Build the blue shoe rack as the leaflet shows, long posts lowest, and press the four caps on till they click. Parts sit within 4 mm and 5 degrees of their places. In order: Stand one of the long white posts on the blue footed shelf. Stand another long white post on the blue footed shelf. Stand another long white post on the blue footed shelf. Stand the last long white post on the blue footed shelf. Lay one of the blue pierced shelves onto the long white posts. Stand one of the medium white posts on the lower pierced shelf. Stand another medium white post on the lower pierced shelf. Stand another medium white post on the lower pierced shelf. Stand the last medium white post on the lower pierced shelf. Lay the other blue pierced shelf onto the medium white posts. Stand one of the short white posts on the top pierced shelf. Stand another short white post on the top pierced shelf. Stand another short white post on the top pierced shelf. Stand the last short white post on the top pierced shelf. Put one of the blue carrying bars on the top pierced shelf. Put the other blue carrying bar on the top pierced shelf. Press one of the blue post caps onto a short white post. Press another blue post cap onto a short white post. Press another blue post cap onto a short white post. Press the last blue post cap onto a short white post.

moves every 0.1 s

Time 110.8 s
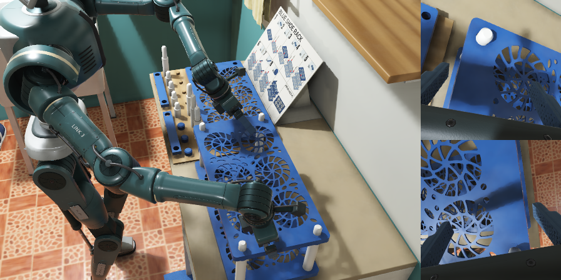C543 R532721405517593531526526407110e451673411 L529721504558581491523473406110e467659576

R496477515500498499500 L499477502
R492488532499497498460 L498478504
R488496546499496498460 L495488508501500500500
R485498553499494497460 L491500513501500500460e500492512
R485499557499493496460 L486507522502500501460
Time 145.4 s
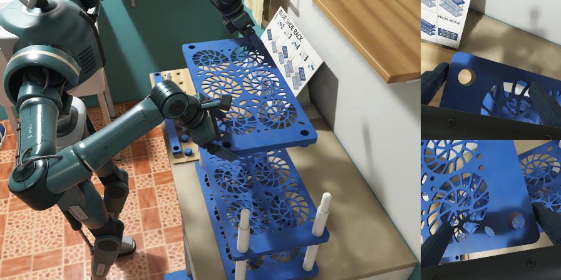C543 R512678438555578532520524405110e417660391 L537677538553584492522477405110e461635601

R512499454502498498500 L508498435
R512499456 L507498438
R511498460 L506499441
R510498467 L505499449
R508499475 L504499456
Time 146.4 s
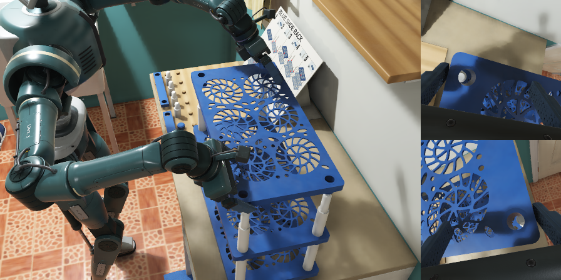C543 R519678405555577532520524405110e417660391 L544677504554584492522477405110e463639563

L497499491497500500500
hold
R502500509 L496500490
R504507509 L495506491497500500500
R507513509503496499500 L495512492497499500500
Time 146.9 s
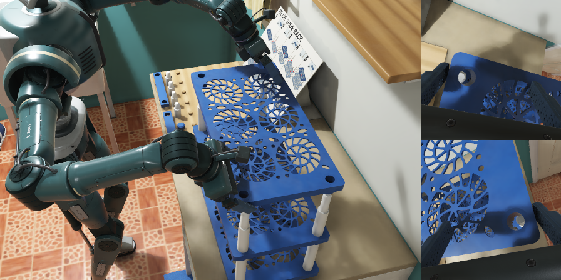C543 R519679405556577531520524405110e417660391 L544678504554584492523476406110e463639564

R506513509 L496512492
R503509509 L496509491
R501507509 L496507491
R501507509502497499500 L496508491
R502510509 L496511491
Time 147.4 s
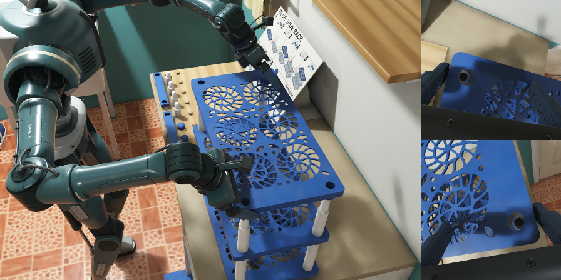C543 R520685405555576533522525406110e416661391 L543683504554584492523476406110e464641565

R502514509502497500500 L496514491
R501518509 L496518491
R501520509 L496521491498500500500
R501520509 L497521491
R501518509 L496518491
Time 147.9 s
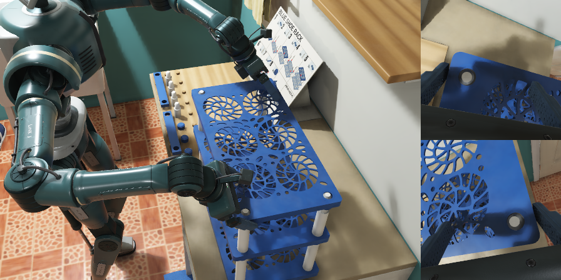C543 R520694405555577533522525406110e415661390 L544692504555583493524477406110e465645566

R501513509 L496513491
R501509510 L496508491
L496504491
R500502509
R501502509
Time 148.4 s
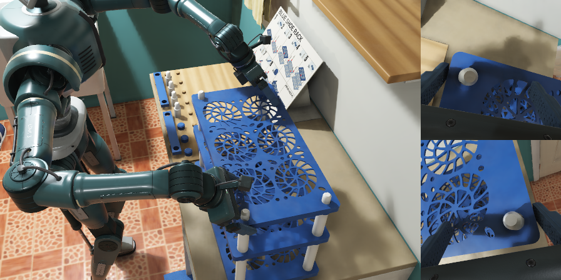C543 R520698405555577533522525406110e415661390 L543696504555583493524477406110e465647566

hold
R501502508 L497501492
R503500503 L495500497
R504499497 L494498503
R504496494 L496496507
R502492492 L499493509
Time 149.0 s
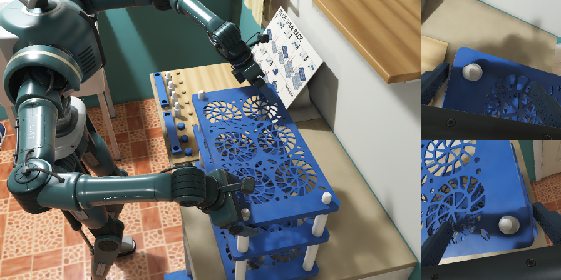C543 R521697403555576535524526406110e417662391 L542695506555583491523475406110e466646570

R501487495 L498490505
R500481497 L499486503
R500472499 L500481502e498489500
R499466502e505495501 L500477502e497486500
R497470516499498500500 L497478504
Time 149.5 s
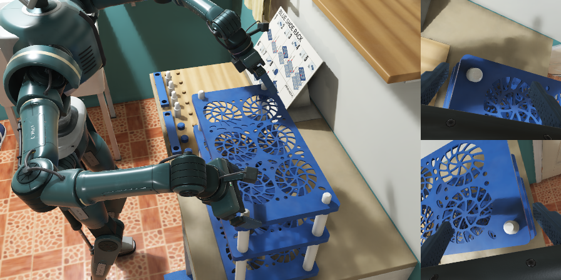C543 R522686402555576536524526407110e419661391 L541687507554583491523474406110e465641572

R495478533499497499460 L495484509500501500500
R494486547499496499460 L489495517500503500500
R493488554499495499460 L483505525501505500460
R492490558499494500460 L478511531501506500460
R491492558499493500460 L476513533501507500460
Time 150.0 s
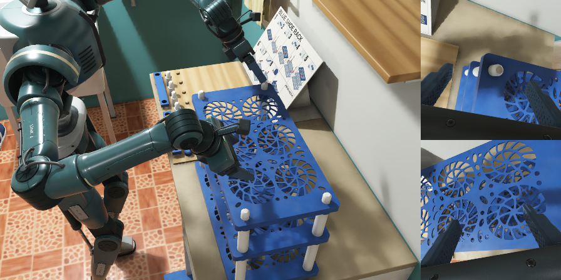C543 R518677425553576538531524408080e420661391 L534685517554583488517475405096e464637587

R490495558499493499467 L476514533502509501460
R489497557499493499500 L476515533502509501461
R489498558499492499500e516503505 L476516533502510500500
R488499558499492499500 L476516533502510500500
R487501558498492499500 L476516534503511500500
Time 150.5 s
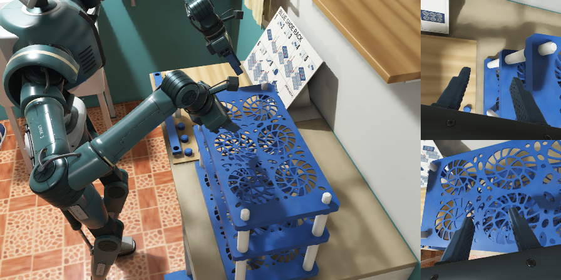C543 R513675456549576543544521413047e428662394 L522693535552583482501478402051e458639611

R486503557498491498500 L476516534503511500500e480505539
R486503557499491498500 L477516533502512500500e478506538
R486504556499491498500 L478516533502512499500e476508537
R485506556498491498500 L478518533502512499500e474510536
R484508556498490499500 L478519534502513499500
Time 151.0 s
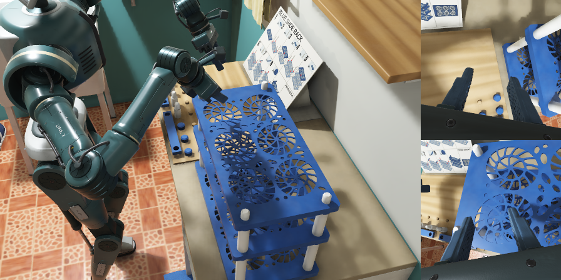C543 R505677485545576548558516420047e442666402 L509702552549583475480483404048e446643631

R484509556499490499500e531505524 L479519534502513499500
R483512555499490498500 L479520533503513499500
R483515554499491497500 L479521532503513499500
R483518553499491498500 L479520532502513499500
R483522551499490498500 L478520532502513499500
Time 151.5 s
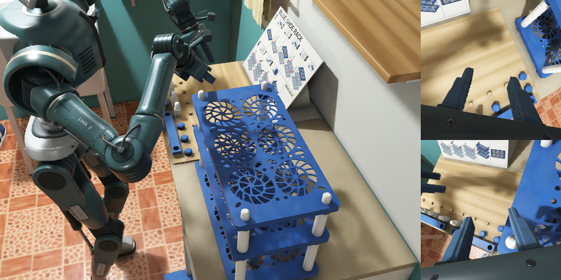C543 R496684514538576553571512431047e458670417 L499712570544583467457488411048e430650646

R482525550499490498500 L477521531502513499500
R482527548499491498500 L476521531502513498500
R482529547499491498500 L476521531501513498500
R482532546499491497500e513516535 L476521531501513498500
R482534544499491497500e510516534 L477521531501513498500
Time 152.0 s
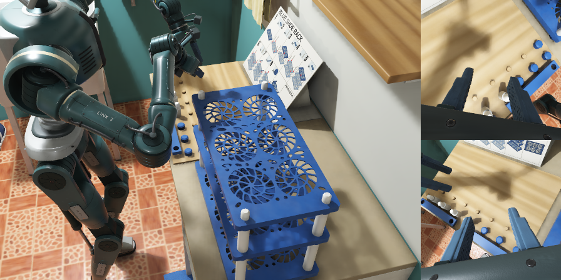C543 R487699540532575557582508444047e468678436 L486723586539583460437492423048e410657655

R482536542499492498500 L476521531502512498500
R483537541500492498500 L476521531501512498500
R482538540500492498500 L475521530501512498500
R482539539500492498500 L475521530501511499500
R483540538500493498500 L476521530501510499500
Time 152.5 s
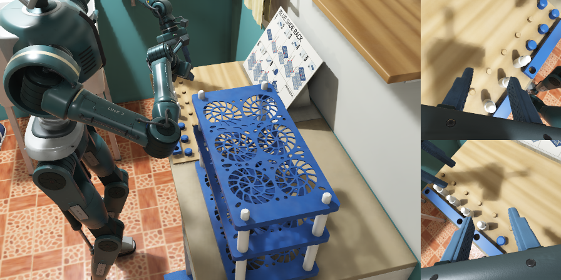C543 R477718562526575561590504456047e470689454 L474734602533582454422496437048e393660658

R483540538500493498500 L476521530501510498500
R483540538500493498500 L477521529501509498500
R484540537500494498500e491517533 L478520528500508498500
R485539534500495498500 L481518525500507499500
R486536532500496499500 L484517521501505499500
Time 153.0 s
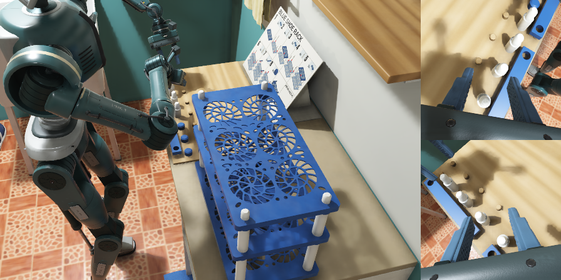C543 R468739581521574564594501467047e465699472 L462744617528582450414499449048e383661658

R489531526500497499500 L488515516501504499500
R492526519500498499500 L491514512
R496521511 L495512506
R499515504500499500500 L498510502500501500500
R500508500
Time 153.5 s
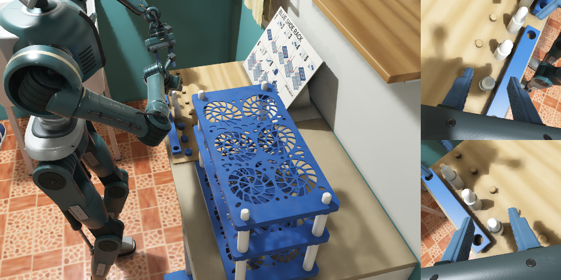C543 R464752591520574564596500471047e460705480 L458751622527582449412500453048e383661658

L500502500
hold
hold
R501508500 L500508499
R501516501500500501483 L500515499500500499482
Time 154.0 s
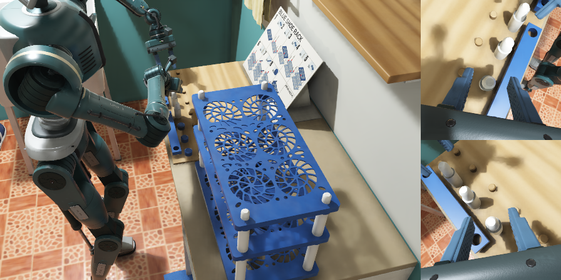C543 R464755590519574564596500471047e460705480 L458754622527582449412500453048e385661658

R500518501 L500518499
R499514500 L500515501
R499508500 L500509500
hold
hold
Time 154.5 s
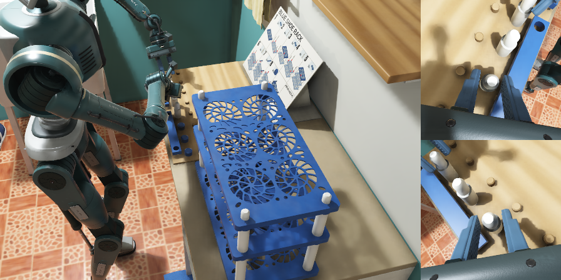C543 R464760591519574564596501471030e458708481 L458759622528582449412501453030e389662658

R500500500500500500470 L499500500501500500470
hold
hold
hold
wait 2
R500498500 L500499500
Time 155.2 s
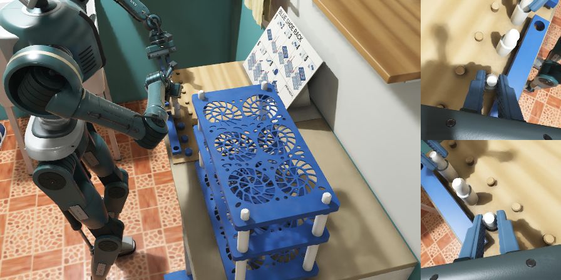C543 R464760591519574564596501471017e458708481 L458759622528582450412501453018e389662658

R500491500 L501494500
R500482499e507491499 L501488500
R502473496500501500500e511487496 L500482500
R506466492500502500500 L501477499
R512461482500504500500 L504474495499499500500
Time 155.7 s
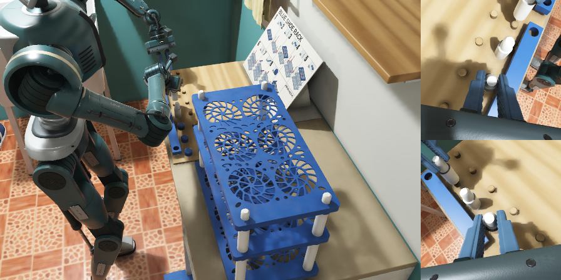C543 R465749589520574564595501470017e461703479 L458752622528582450412501453018e384661658

R518458473500505500500 L509472489499498500500
R522458467500506500500 L515472482500498500500
R523457466500507500500 L520472477500497500500
R523457466499508500500 L522473475500497500500
R523458466499509500500 L523474474500497500500
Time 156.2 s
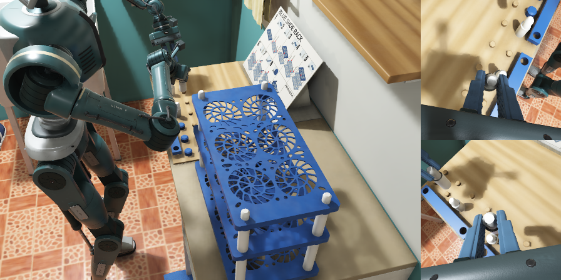C543 R476727573527574561591500459017e468694464 L466737613530582451414501449018e384661658

R523458466500510500500e509476474 L523474474500496500500
R523459466500510500500 L523475473500496500500
R524459465500510500500 L523475473500496500500
R524460463500511500500 L523476473500495500500
R524461462500511500500 L524476473500495499500
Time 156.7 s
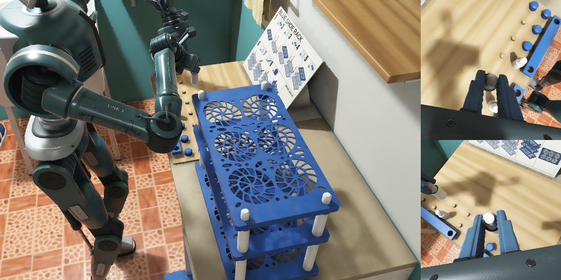C543 R488705554538574555582500443017e471682451 L478724599533582453418501443018e395660658

R524462461500511500500 L523476472499495500500
R524464459500512500500 L523476472499495500500
R524466457500512500500 L522477471500495500500
R524469456500512500500 L522478471500495500500
R525470454500513500500 L522478470500495500500e533488490
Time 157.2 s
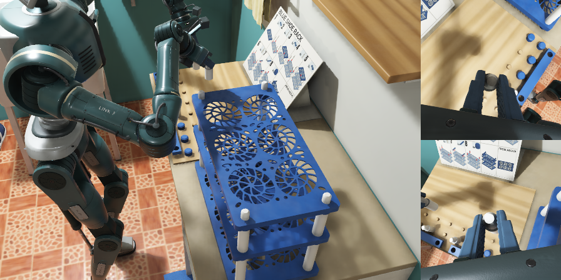C543 R501687532549574546568500427017e470672437 L490712584537582456423500436018e411657655

R525474452500513500500 L522478470500494500500
R525477450500512500500 L521479470500494500500
R524481448500512500500 L521480469500495500500
R524485447500513500500e483489472 L521480468500495499500
R524489446499513500500 L520480467500495499500
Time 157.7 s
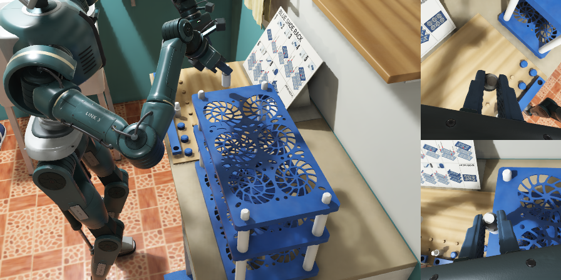C543 R514676506558574534550501413017e462666422 L501701568541582460430500429018e429651647

R524491445499512500500 L520480467500495500500
R524493446500512500500 L520481467500495500500
R525494446500512500500 L519482467500495500500
R526495446500512500500 L519482467500495500500e526485471
R526496446500511500500 L520481468500495499500e524484469
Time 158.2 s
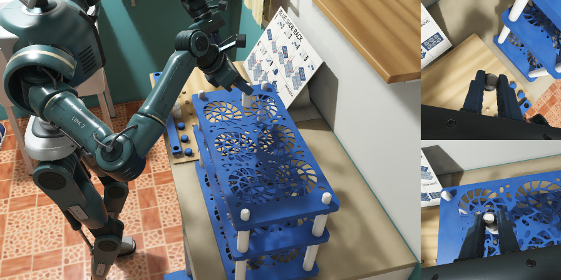C543 R527672477563575520530500405017e453664411 L511691550544582464436500423018e445644633

R526497446500511499500 L521481468500495499500e523485467
R526498446500511499500 L521481468500495500500
R526501447500510500500 L521481468499496500500
R528502446500509500500 L521482468499496500500
R528502447499509500500 L521482470500497499500
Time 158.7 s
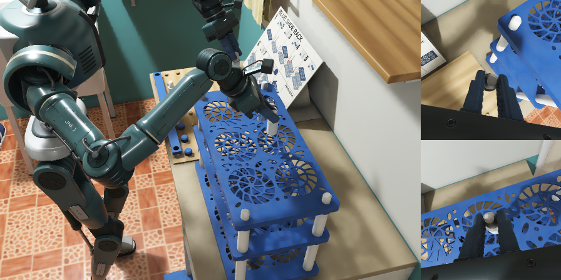C543 R541672449566575509512501401017e449664407 L522682533547582467443499418018e456638615

R528502448499509499500 L520483472500497499500
R526502451500508499500 L517484475
R524502455500506499500 L515487478500498500500
R521501462500505500500 L513489482500498500500
R517500469500504500500 L511491485
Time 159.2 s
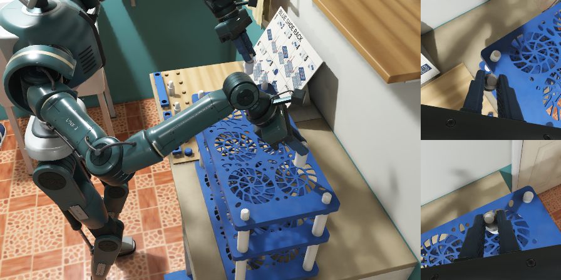C543 R554673424566575500500501400017e451663408 L531674520548582469446500416018e461635599

R512500478499503499500 L508493490
R508500485499502499500 L505496493
R505500492 L502498496500499500500
hold
hold
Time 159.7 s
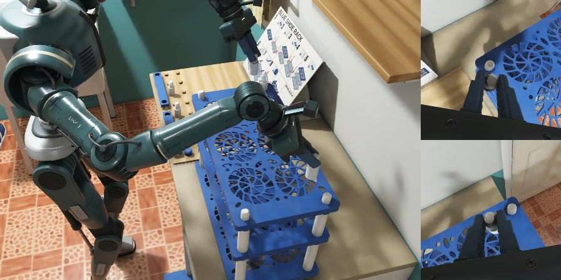C543 R558674417567574498497500400017e453662410 L533672517549582470447500415018e462634594

hold
hold
R508501491 L508501495
R516503481 L516502489
R520507477 L521505486
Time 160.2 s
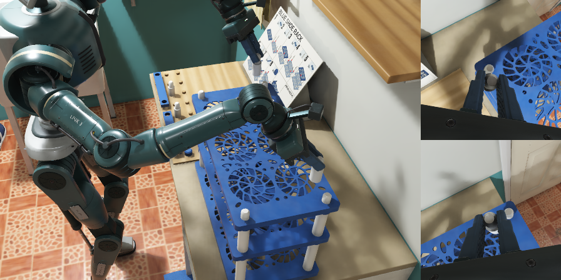C543 R561674413567575498497500400017e455661412 L536672515548582470447500415018e463635590

R518509478 L520507487
R511508486499500499500 L512507493
R504507495 L504507498
R501510500 L500510500
R500514500 L499514500
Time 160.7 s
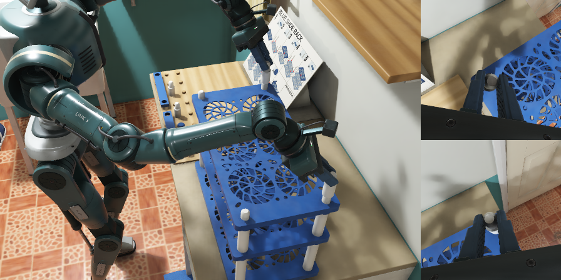C543 R566679407567574497497499400017e458661416 L542676512549582470447500415018e465639584

R500517500 L500517500
R500516500 L500516500
R500510500 L500509500
L500503500
hold
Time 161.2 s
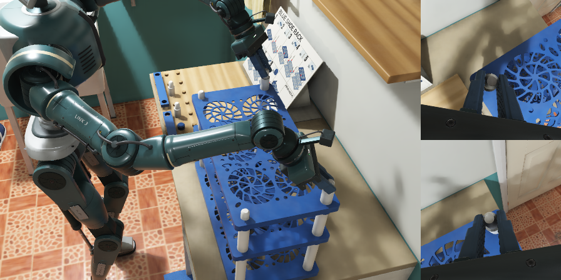C543 R566684407568574497497499400017e457664415 L541682512549582470447500415018e465641585

hold
hold
R501501500500500500500
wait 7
R501501500500500500530 L500502500500500501531
R500502500
R500502500500500501500
hold
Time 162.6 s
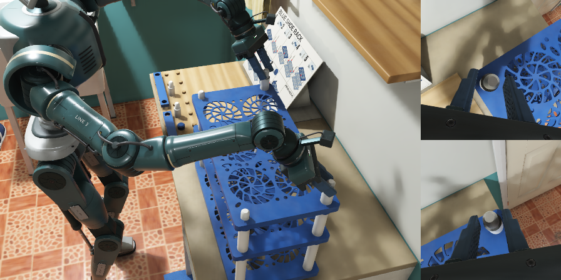C543 R566685407567574497497499400035e457664415 L542682512548582470448499415041e465642585

hold
R500500500
hold
L500499500
R500499500
L500498500
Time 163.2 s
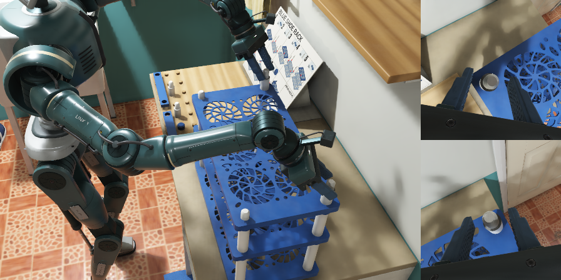C543 R566684407567574497497499400047e457664415 L541682512548582470447499415049e465641585

R500498500
L500499500
R499497500 L500498500
R497490500 L499493501
R494483501 L498489502
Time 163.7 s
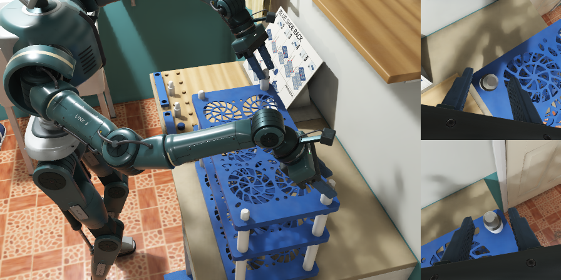C543 R566682407567574497497499400047e457663415 L541681512548582470447499415049e465641585

R489479506 L496484503
R484481514500499501500 L494483504
R477486529500498501500 L491489507
R472492541500497502500 L488499512
R470497549500495502500 L482508519500499500500
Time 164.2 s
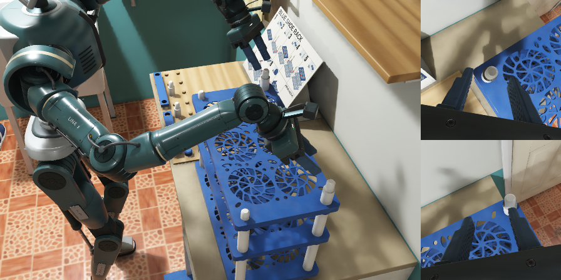C543 R556674418566575499499499400047e451662409 L537675515548582470448500415049e464637590

R470499551500495502500 L477515524500499501500
R471500553501495503500 L475519527501499501500
R473500554501494503500 L475520527501498502500
R474501554500494503500 L475520526501498502500
R475502554500494503500 L475521526501498502500
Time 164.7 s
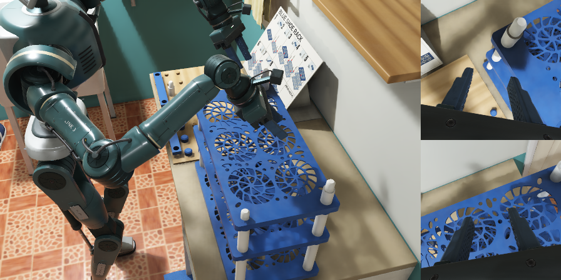C543 R541673445564577505508499400047e449664407 L525684528548583472450500413049e459638608

R476502555500493503500 L475522526501498501500
R476502555500493503500 L476522527501498501500
R476502555500493503500 L477522527501498502500
R476503555500492503500 L477522527501497502500e486504524
R476504555500492503500 L477523527501497502500
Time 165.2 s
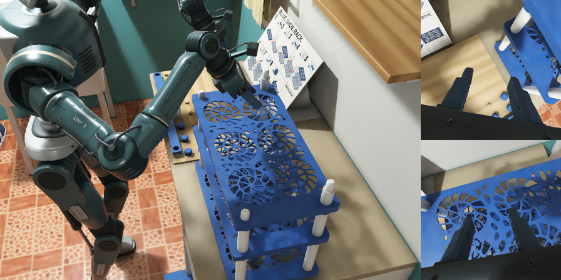C543 R528674474559580512521499402047e456665414 L512696542547585475454500411049e452641623

R475506554499493503500 L477523527501497502500
R475509553499493503500 L478523527501497502500
R475513552499492503500 L479524527501498502500
R475517550500492503500 L480525527501498502500
R475521549499492503500 L480525527501497502500
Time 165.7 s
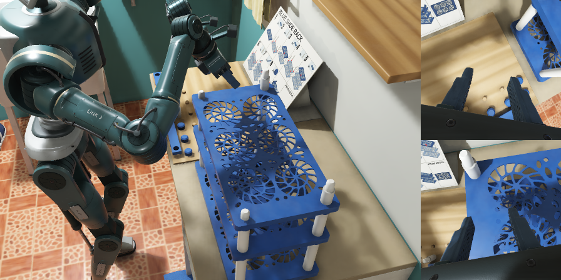C543 R515680501553583518534499406047e466666427 L501708557546586478458500409049e444646635

R475524548499492503500 L479524528501497502500
R474526547499492503500e512508528 L479523528501497502500e478508519
R474529545499493503500 L478523528501497502500
R475532543499493503500 L478523528501498502500
R475535541499493503500 L478524528501498502500
